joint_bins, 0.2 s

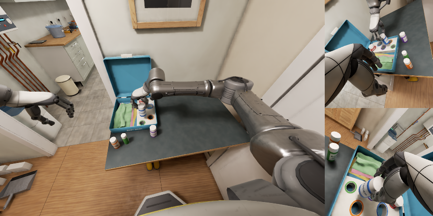R joints 68 41 -69 110 65 -56 13, 621 20 160, 9 -4 -100, 34 94 0, 36, tips 14 22 134, 26 72 136, 7 75 135, -11 46 60. L joints 67 104 -63 133 113 -46 -15, 490 337 284, 0 0 -100, -55 83 0, 48, tips 13 -19 134, 25 -83 135, 7 -83 135, -11 -83 131. Torso joints 783. Base. Head -12 46. Camera 135 -14 633, 68 -14 -72, -20 -98 0

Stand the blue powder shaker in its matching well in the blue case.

131 129 130 108 151 136 94 52 127 127 128 128 128 128 128 128 128 128 128 128 128 128 128 128 128 128 128 118 128 128 128 128 128 128 128 128 128 128 128 128 128 128 128 128 128 128
